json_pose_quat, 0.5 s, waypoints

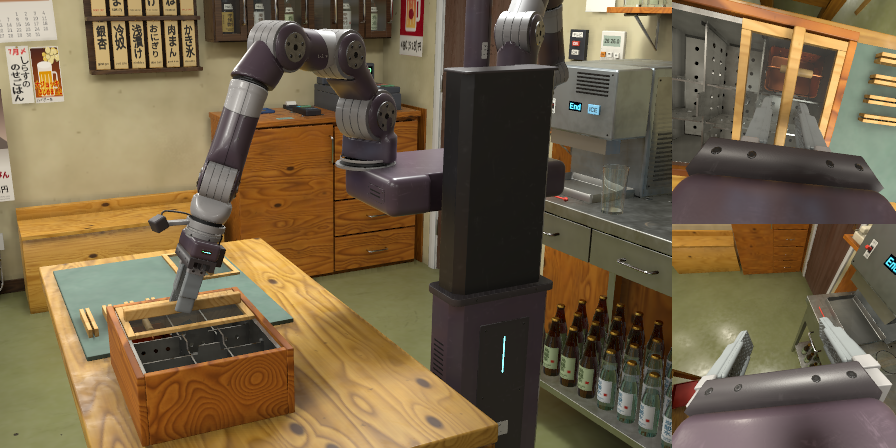R 370 -446 1181, 84 -22 -50, -11 -96 24, 94. L -110 639 955, 0 35 -94, 100 0 0, 34. Base. Camera -1387 914 1464, 88 -40 -28, -41 -91 0
{"right": {"position": [0.370, -0.446, 1.181], "rotation": [0.132, 0.865, 0.011, 0.484], "gripper": 0.094}, "left": {"position": [-0.110, 0.639, 0.955], "rotation": [0.127, -0.697, -0.695, -0.125], "gripper": 0.034}, "base": [0.000, 0.000, 0.000]}

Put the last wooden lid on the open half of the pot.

{"left": {"position": [-0.094, 0.650, 0.993], "rotation": [0.125, -0.715, -0.676, -0.124]}}
